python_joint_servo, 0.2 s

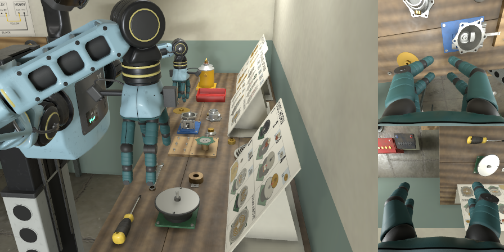R joints -11 108 42 109 -62 111 123, 359 -362 352, 0 0 -100, 0 100 0, 112, tips 19 -66 131, 19 66 131, -19 66 131, -19 -66 131. L joints 118 118 -108 103 -100 99 -113, 267 587 118, 1 -1 -100, -16 -99 1, 26, tips 19 21 131, 19 -21 131, -19 -21 131, -19 21 131. Torso joints 705. Base. Camera 504 -878 644, -13 90 -41, 99 13 -3
right.servo_j([-0.195, 1.879, 0.740, 1.898, -1.078, 1.944, 2.139])
right.gripper.move(0.112)
right.move_thumb(0.019, -0.066, 0.131)
right.move_index(0.019, 0.066, 0.131)
right.move_middle(-0.019, 0.066, 0.131)
right.move_ring(-0.019, -0.066, 0.131)
left.servo_j([2.053, 2.067, -1.890, 1.801, -1.750, 1.724, -1.971])
left.gripper.move(0.026)
left.move_thumb(0.019, 0.021, 0.131)
left.move_index(0.019, -0.021, 0.131)
left.move_middle(-0.019, -0.021, 0.131)
left.move_ring(-0.019, 0.021, 0.131)
torso.move(0.705)
base.move(0.000, 0.000, 0.000)

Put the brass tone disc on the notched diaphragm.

right.servo_j([-0.195, 1.880, 0.740, 1.898, -1.078, 1.944, 2.139])
left.servo_j([2.052, 2.026, -1.864, 1.520, -1.782, 1.700, -2.138])
left.gripper.move(0.027)
left.move_thumb(0.019, 0.022, 0.132)
left.move_index(0.019, -0.021, 0.132)
left.move_ring(-0.019, 0.020, 0.131)
